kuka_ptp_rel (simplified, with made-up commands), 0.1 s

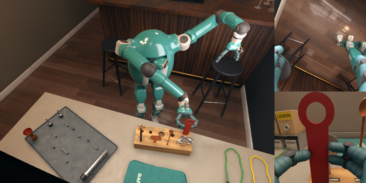R joints 111 4 -121 66 -150 84 42, 665 41 192, 97 -25 0, -25 -97 -3, 28, tips 0 -25 129, 12 20 131, -12 20 131. L joints 68 126 -45 112 -58 100 -77, 259 479 309, 0 0 -100, 0 -100 0, 126, tips 0 75 145, 12 -74 147, -12 -74 147. Torso joints 485. Base. Camera 1059 -322 1048, -64 12 -76, 19 98 -1

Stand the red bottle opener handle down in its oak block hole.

R: PTP_REL {A1 -0.39, A2 -0.33, A3 -0.14, A4 -0.55, A5 -0.13, A6 -0.12, A7 0.05}
R: GRIP(12.7)
L: PTP_REL {A1 -0.01, A2 0.01, A3 -0.04, A4 -0.03, A5 -0.01, A6 -0.02, A7 -0.06}
